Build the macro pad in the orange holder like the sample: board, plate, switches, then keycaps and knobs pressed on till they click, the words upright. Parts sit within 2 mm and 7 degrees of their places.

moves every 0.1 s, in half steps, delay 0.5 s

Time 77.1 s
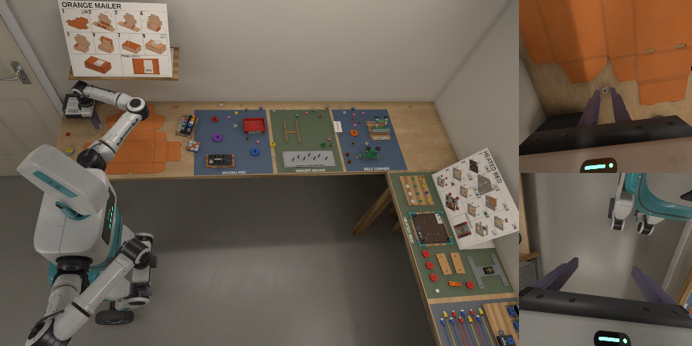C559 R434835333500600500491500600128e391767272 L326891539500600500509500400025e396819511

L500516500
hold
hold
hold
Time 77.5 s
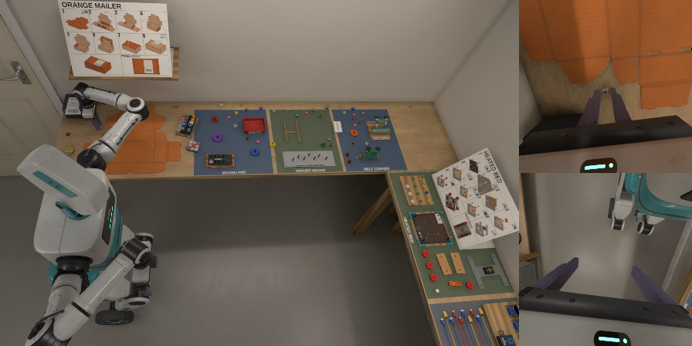C559 R434835333500600500491500600128e391767272 L327896539501600500514500401025e395820511

L500500500
L500496500
L500494500
L500496500500500500475
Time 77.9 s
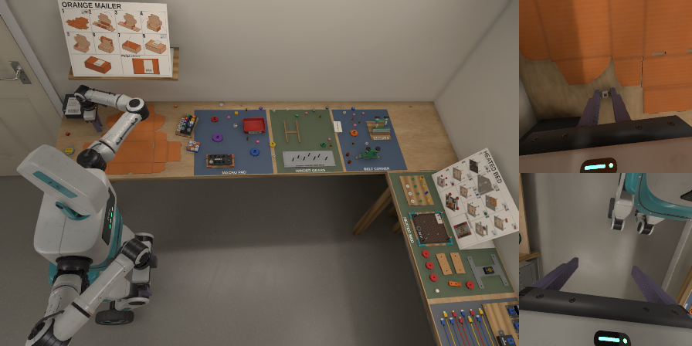C559 R434835333500600500491500600128e391767272 L327898539500600500515500401025e395820511

hold
hold
hold
hold
hold
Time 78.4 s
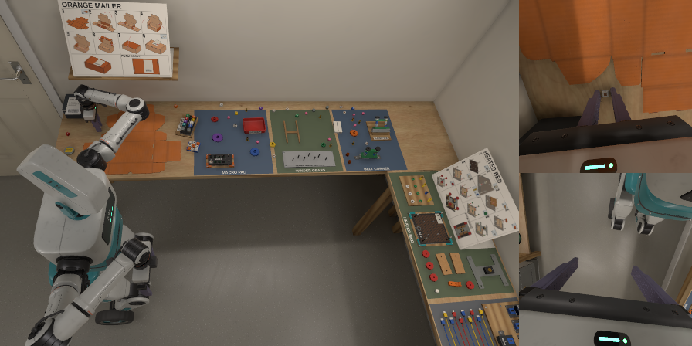C559 R434835333500600500491500600128e391767272 L326898539500600500515500401025e395820511

L500498500
L500488500
L500478498
L502474489
L504476477
L505486450
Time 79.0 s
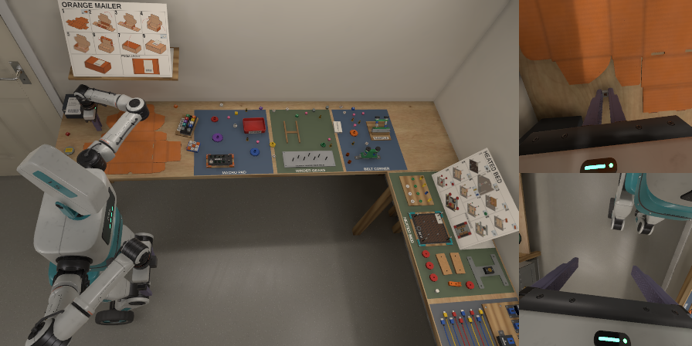C559 R434835333500600500491500600128e391767272 L326898539500600500515500401014e395820511

L508496421
L508496403
L509486397e526504485
L507466409
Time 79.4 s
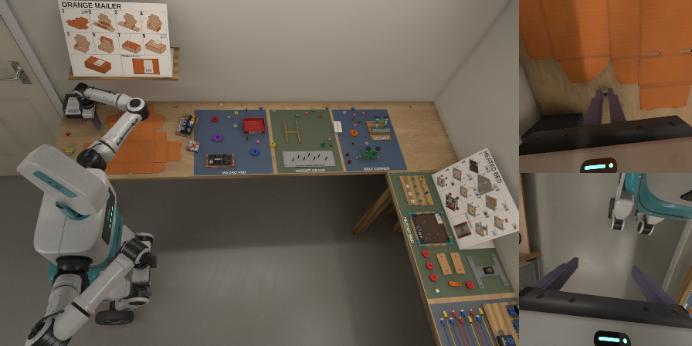C559 R434835333500600500491500600128e391767272 L327893538500600500515500401014e397819511

L501452431
L483460452
L459478467498502500500
L429492471
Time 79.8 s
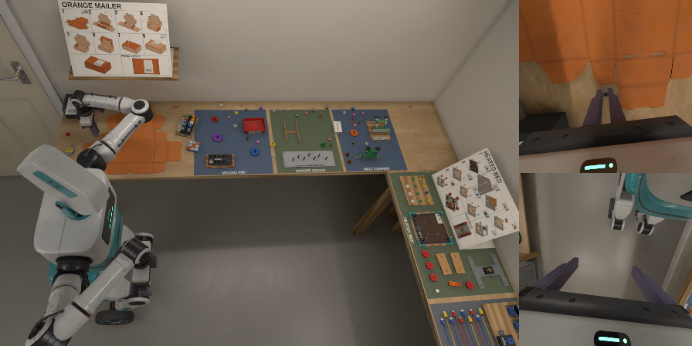C559 R434835333500600500491500600128e391767272 L328891520500600501515501401014e403819507

L406498467
L391500462500502500500
L385500461
L384500459500502502500
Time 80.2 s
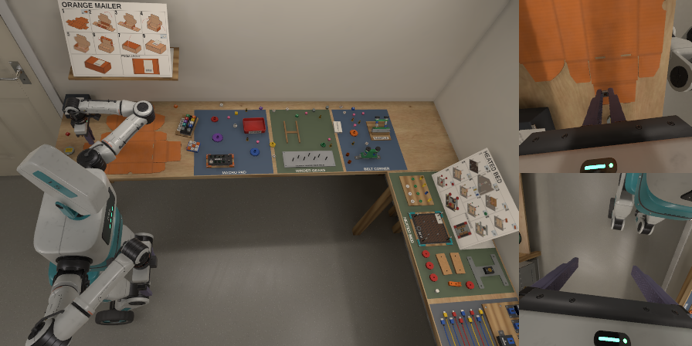C559 R435835333500600500491500600128e391767272 L326883506500600501515501401014e400819509

L384500459
L385500461500502502500
L384500459
L384500459500502502500
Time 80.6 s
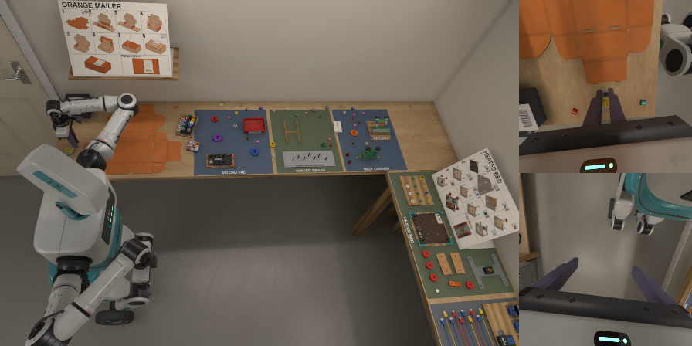C559 R434835333500600500491500600128e391767272 L305882498501600500513500401014e373820518

L384500459
L385500461500502502500
L383500461
L385500461501502504500
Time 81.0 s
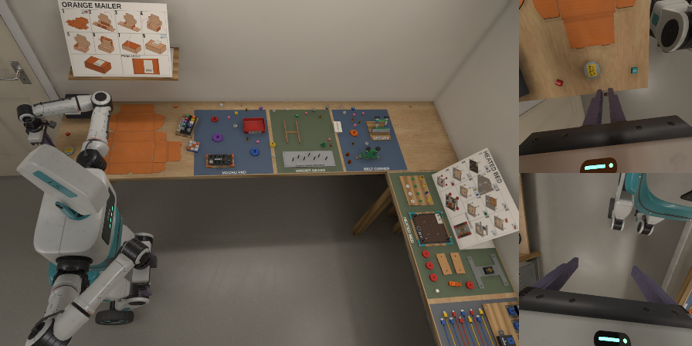C559 R434835333500600500491500600128e391767272 L280882489501600500512500401014e344824518

L389500464
L403498469503502504500
L424498476
L453500487
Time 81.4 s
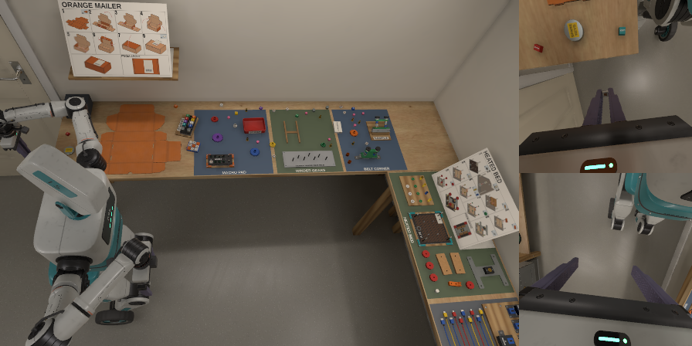C559 R434835333500600500491500600128e391767272 L254882480502600500510499401014e319827507

L475498497
hold
L498500500
hold
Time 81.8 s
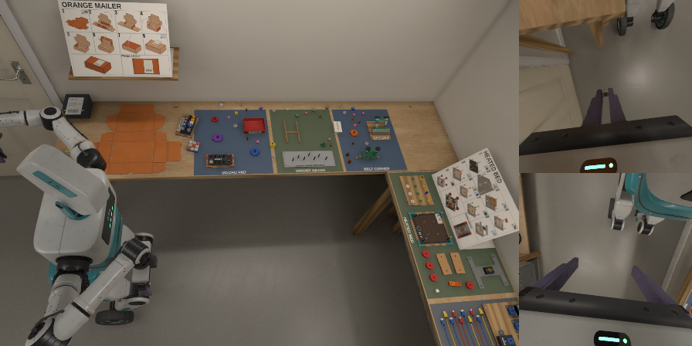C559 R434835333500600500491500600128e391767272 L232882472501600500508500400014e301826491

hold
hold
B503500500
B507500500
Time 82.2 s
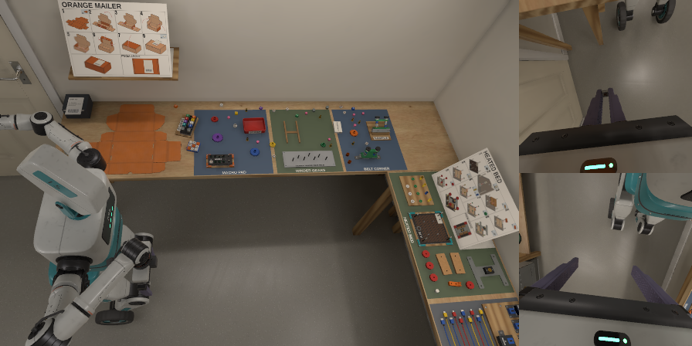C559 R434835333500600500491500600128e391767272 L227882471500600501508501400014e299826488

B511500500
B516500500
B521500500
B525500500
B529500500
B534500500
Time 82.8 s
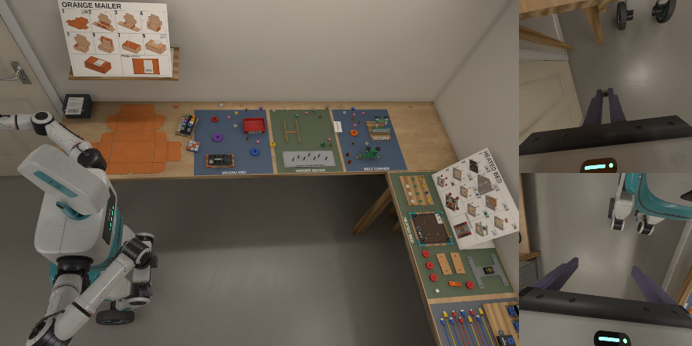C559 R436835334500600500491500600128e394767272 L229882471500600501509501400014e302826489

B538500500
B542500500
B545500500
B549500500
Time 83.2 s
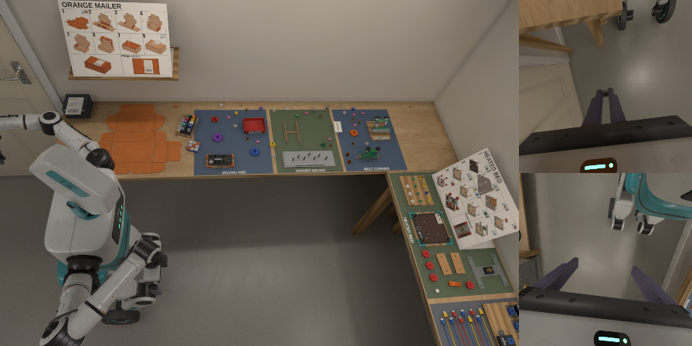C559 R446835334500600500491500600128e404767273 L239882472500600501509501400014e312826490

B552500500
B555500500
B558500500
B561500500
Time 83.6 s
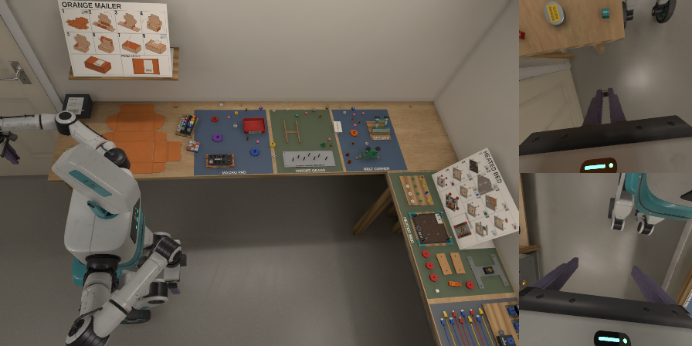C559 R463835336500600500491500600128e423767275 L256882473500600501509501400014e331826491

B564500500
B566500500
B568500500
B570500500
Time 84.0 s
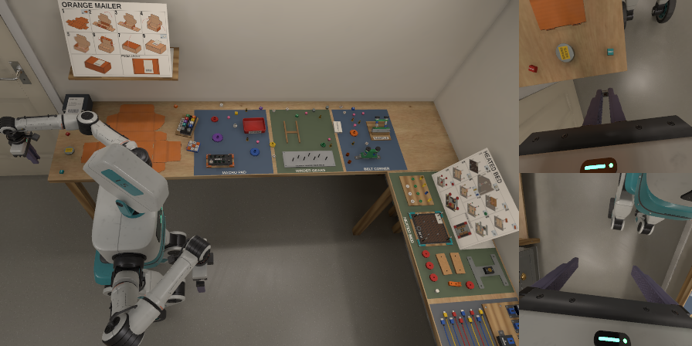C559 R487835338500600500491500600128e447767277 L279882475500600501509501400014e355826493

B571500500
B572500500
B573500500
B573500500
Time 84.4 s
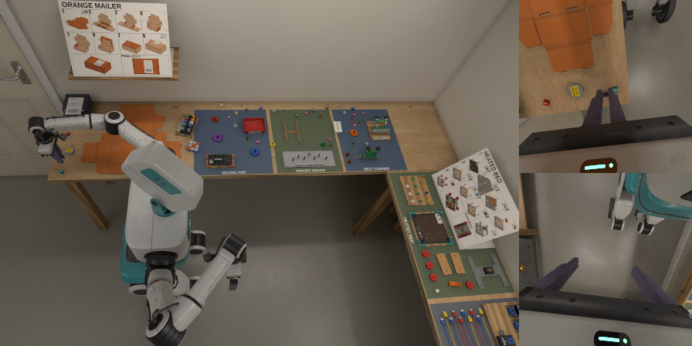C559 R516835341500600500491500600128e476767280 L308882478500600501509501400014e384826496

B573500500
B573500500
B573500500
B573500500
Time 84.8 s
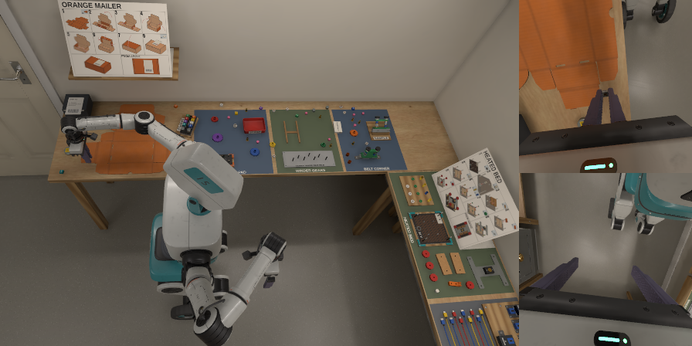C559 R547835344500600500491500600128e508767282 L340882481500600501509501400014e416826499

B572500500
B571500500
B569500500
B567500500
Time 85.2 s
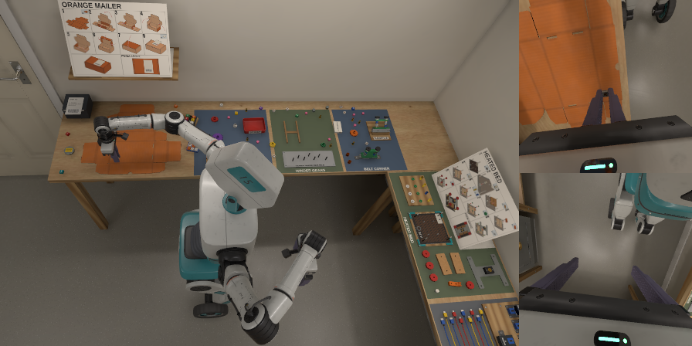C559 R580835346500600500491500600128e540767285 L372882484500600501509501400014e449826502

B565500500
B563500500
B560500500
B557500500
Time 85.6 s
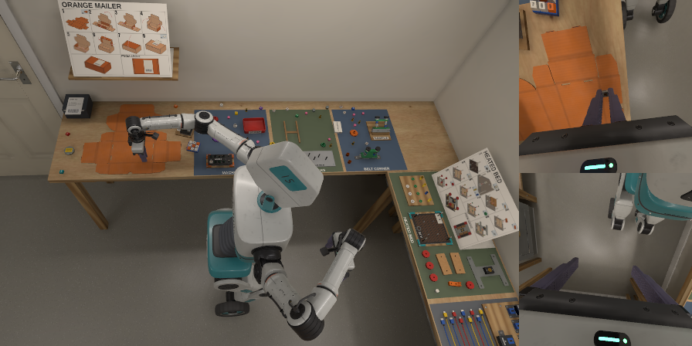C559 R612835349500600500491500600128e572767288 L404882487500600501509501400014e480826505

B554500500
B551500500
B548500500
B544500500
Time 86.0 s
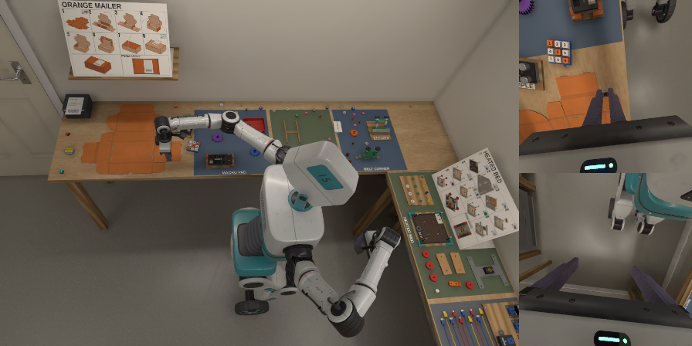C559 R640835352500600500491500600128e600767291 L433882489500600501509501400014e508826507

B540500500
B536500500
B532500500
B527500500
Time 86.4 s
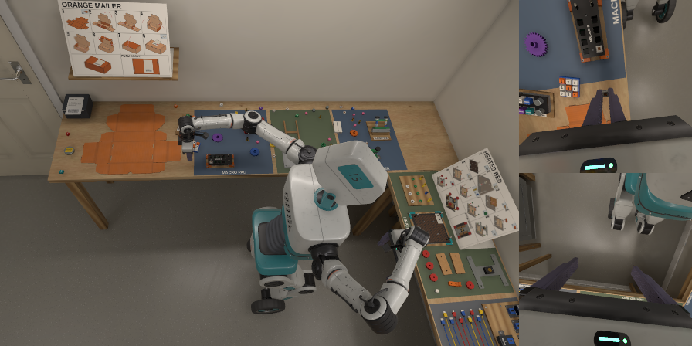C559 R664835354500600500491500600128e623767293 L456882491500600501509501400014e531826509

B523500500
B519500500
B514500500
B510500500
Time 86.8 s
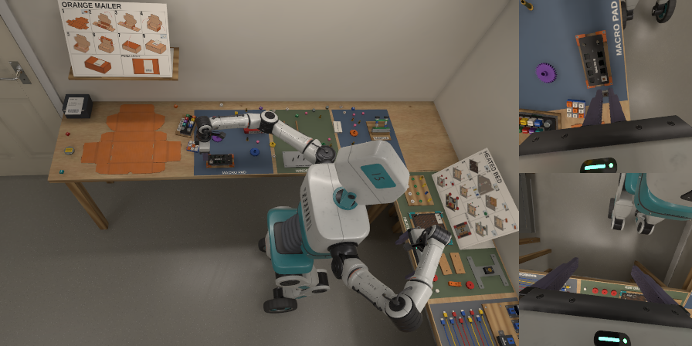C559 R681835356500600500491500600128e639767294 L474882493500600501509501400014e547826511

hold
hold
hold
hold
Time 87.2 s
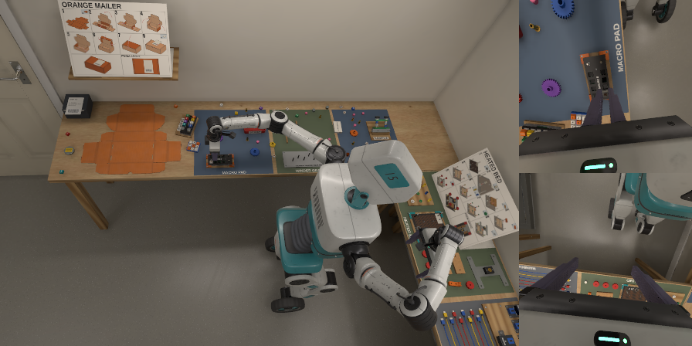C559 R691835356500600500491500600128e648767295 L483882494500600501509501400014e556826511

hold
hold
hold
hold
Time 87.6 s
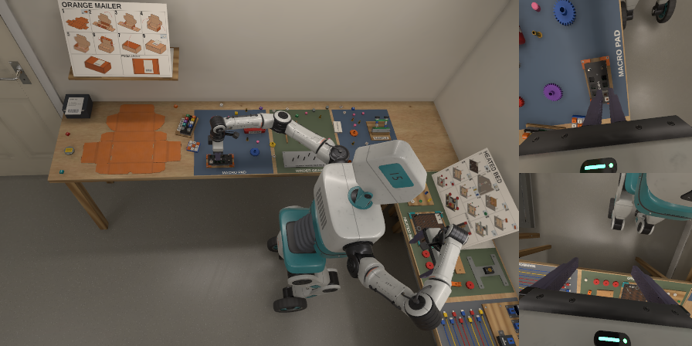C559 R692835357500600500491500600128e649767295 L485882494500600501509501400014e557826512

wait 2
L498506500
L496516499
L492530500
L488540500
L488536500
L492524500
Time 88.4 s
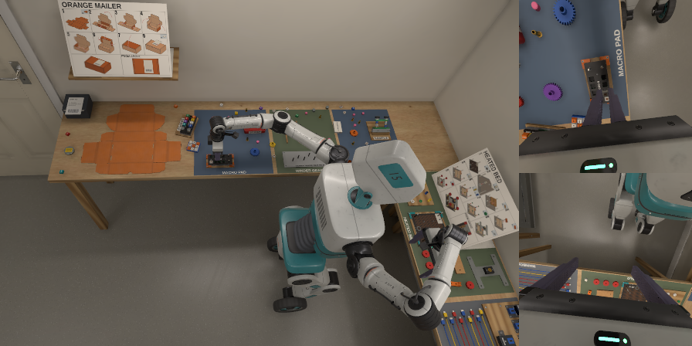C559 R692835357500600500491500600128e649767295 L485882494500600501509501400014e557826511

L496514501500498500500
L498510500
L500508500
L500506500
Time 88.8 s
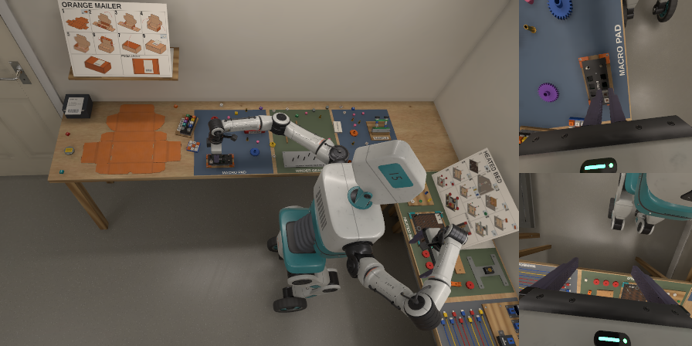C559 R692835357500600500491500600128e649767295 L483889494500600500508500400014e556829509

hold
hold
L500502500500500500510
L500502500500500500507
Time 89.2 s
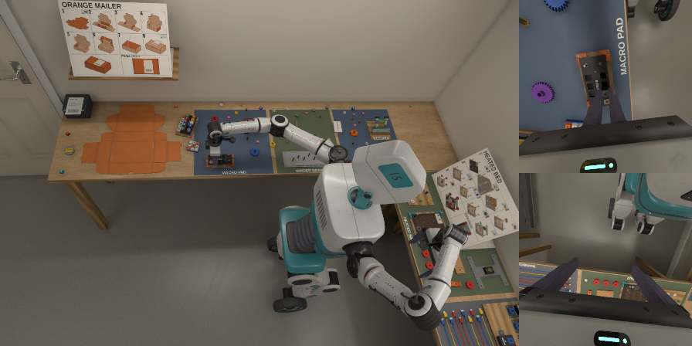C559 R692835357500600500491500600128e649767295 L482892494500600500509500400014e555830509

hold
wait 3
L502496500
L502486500
L502466502500500500504
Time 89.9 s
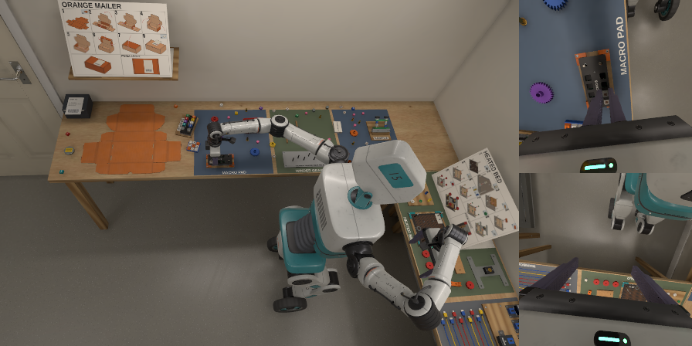C559 R692835357500600500491500600128e649767295 L482893494500600500509500400022e555830509

L504448501
L519450505
L543472510
L570490517
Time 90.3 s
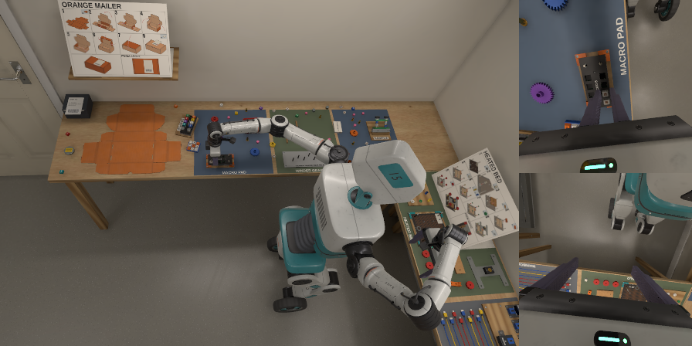C559 R692835357500600500491500600128e649767295 L482891494500600500509500400021e555829509

L595498521
L612500524
L619500526
L621502526
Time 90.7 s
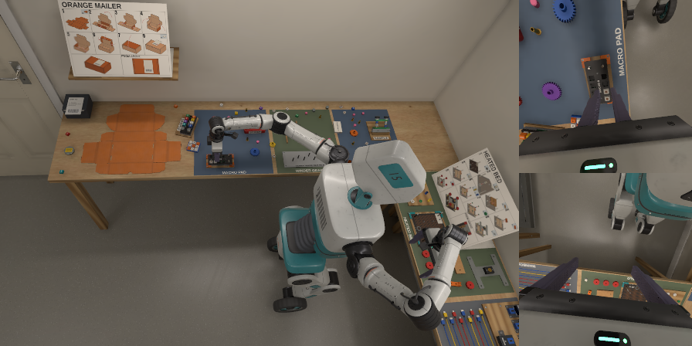C559 R692835356500600500491500600128e649767295 L487882495500600501509501400025e559826514

L621502526
L621500526
L621500526
L617500525
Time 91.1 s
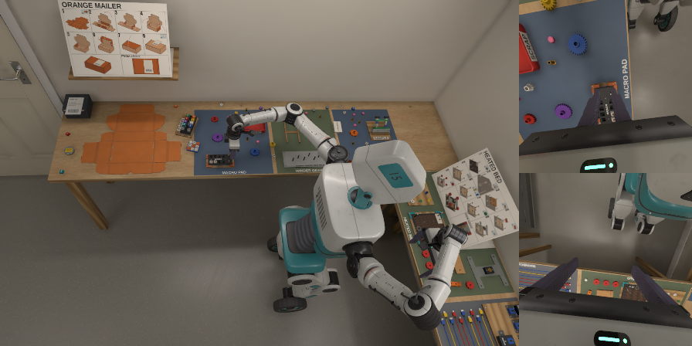C559 R692835357500600500491500600128e649767295 L510882500499600501509501400025e578827531

L610500522
L591504519
L562508515
L534514508
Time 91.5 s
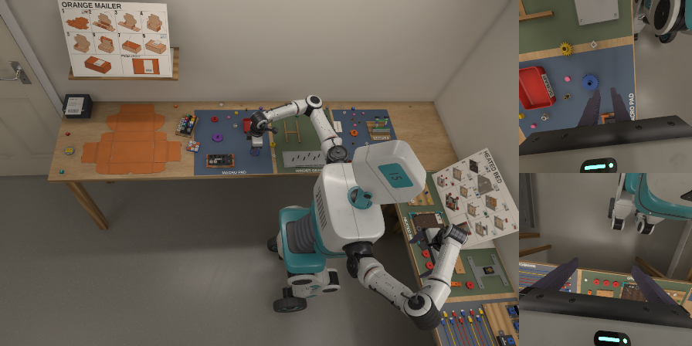C559 R692835357500600500491500600128e649767295 L537882506499600501509501400025e603824541

L515522503
L504520501
L500510500
hold
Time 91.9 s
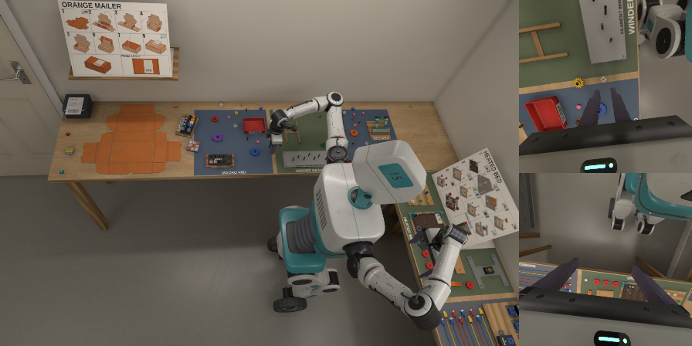C559 R693835357500600500491500600128e649767295 L556883510499600501509501400025e624820542

L500500500
hold
hold
hold
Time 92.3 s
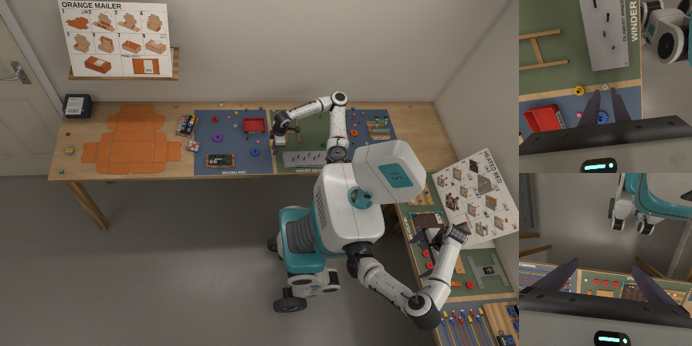C559 R692835357500600500491500600128e649767295 L558886511500600500510500400025e626819542

hold
L500502500500504500500
L500502500498512500500
L500506500498528500500
L500512502500544500500
L502516502500562500500
L502518502500576500500
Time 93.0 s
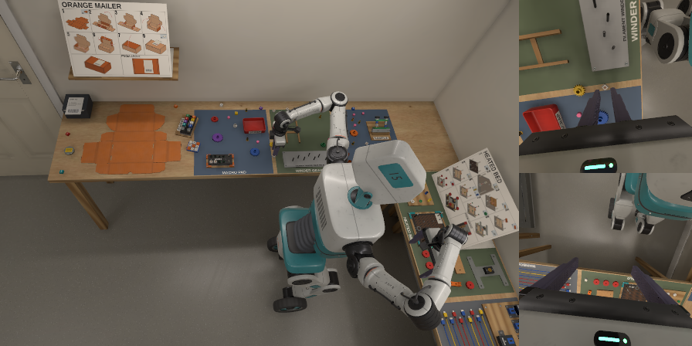C559 R692835357500600500491500600128e649767295 L558886511500600500508500400025e626819542

L502518502500578500500
L500518500500570500500
L500516500500552500500
L500516500500532500500
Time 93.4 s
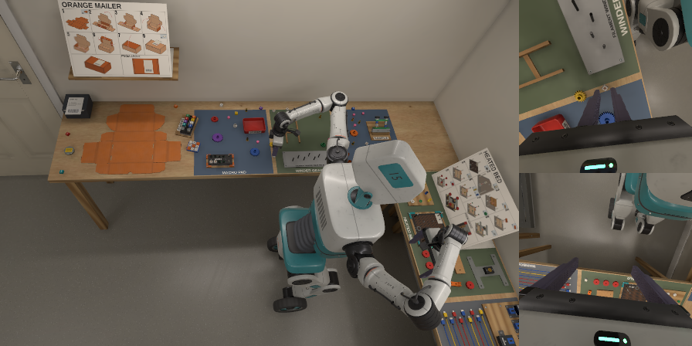C559 R692835357500600500491500600128e649767295 L559889511500600500476500403025e627819542

L500522500500516500500
L500528500500506500500
L500524500
L500516500
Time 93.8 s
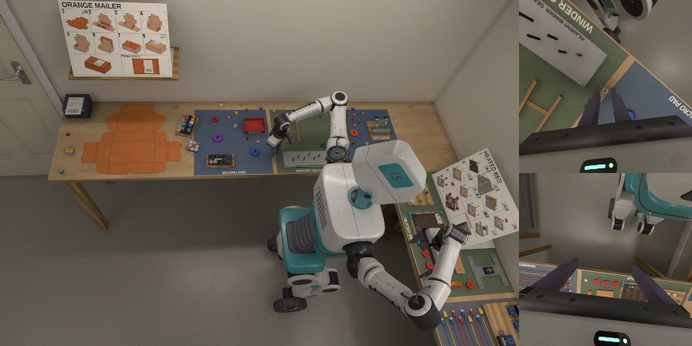C559 R692835357500600500491500600128e649767295 L559893511500600500431500427025e627818542

L500508500
L500504500
hold
hold
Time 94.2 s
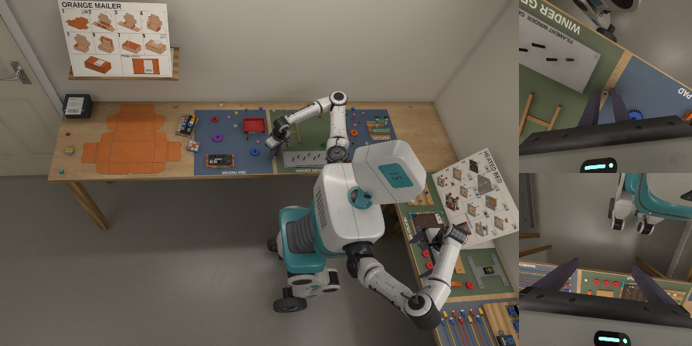C559 R692835357500600500491500600128e649767295 L559898511500600500426500433025e626818542

L500500500
L500496500
hold
L500496500500500500475
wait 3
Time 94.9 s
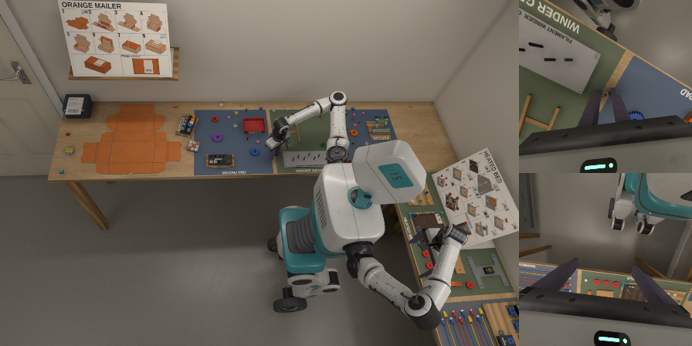C559 R692835357500600500491500600128e649767295 L559898511500600500426500433025e626818542

hold
hold
hold
L500490500
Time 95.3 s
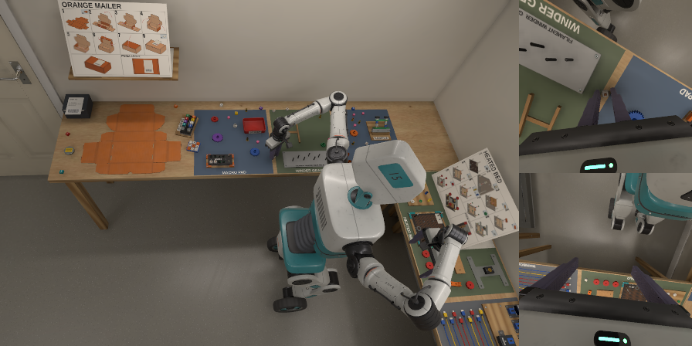C559 R692835357500600500491500600128e649767295 L559898511500600500426500433015e626818542

L500476500
L500452500
L496434499500498500500
L478440494500492500500
L459460489500484500500
L430480485500474500500
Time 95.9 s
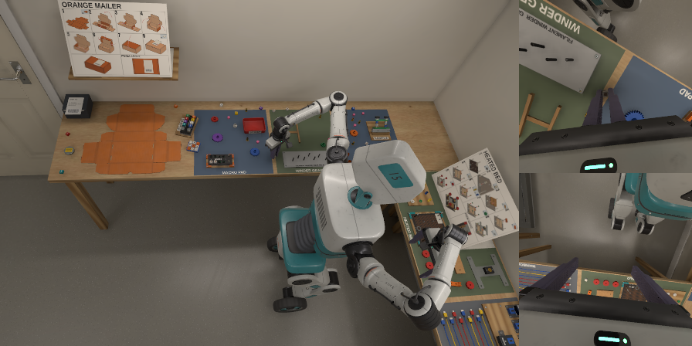C559 R692835357500600500491500600128e649767295 L559896511500600500426500433014e627818542

L405494479500466500500
L389500474502460500500
L383500473502458502500
L381500474500456502500
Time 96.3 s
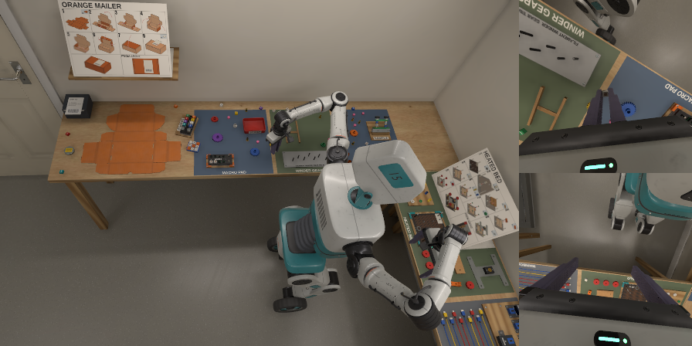C559 R693835357500600500491500600128e649767295 L556884510500600500429499430014e622820542

L381502474500456502500e392512455
L381502474500456502500e396504446
L381500474501456504500
L387500474501460504500
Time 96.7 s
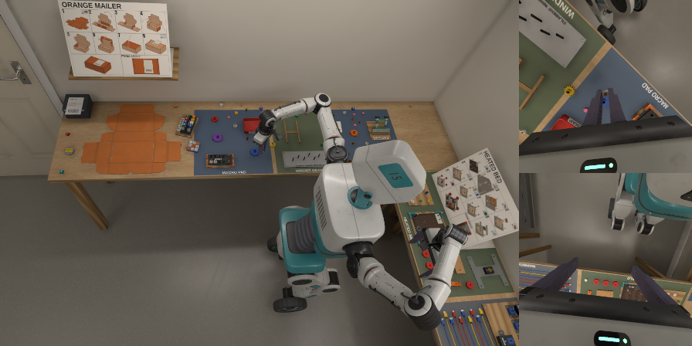C559 R692835357500600500491500600128e649767295 L534882505501600500450500413014e596826539

L398500478501464504500
L424506486503472504500
L449512491503482504500
L475518497
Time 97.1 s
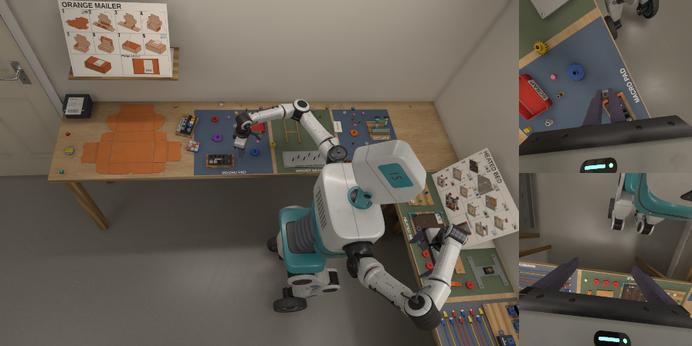C559 R692835357500600500491500600128e649767295 L508882499502600499482499402014e573827527

L492522501500498502500
L498516502
hold
L500500500
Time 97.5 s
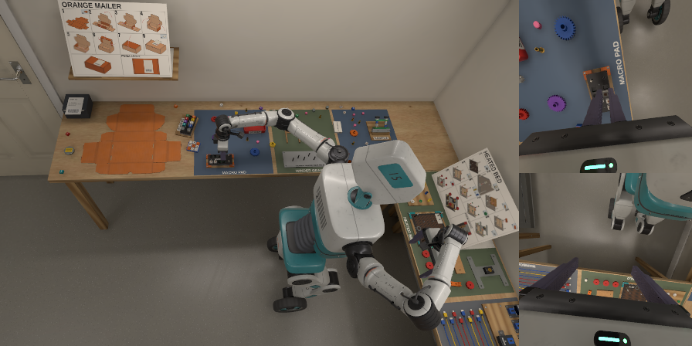C559 R692835356500600500491500600128e649767295 L489883494501600500506500400014e559827514

hold
hold
hold
hold
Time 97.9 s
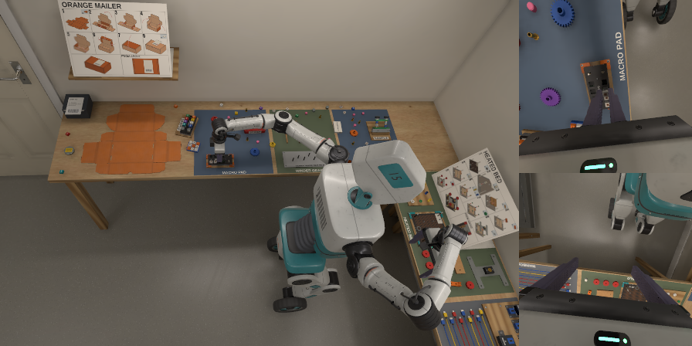C559 R692835357500600500491500600128e649767295 L487886494500600500509500400014e559828514

L500506500
L500512500
L500520500
L500524500
L500522500
L500514500
L498508500
L500506500
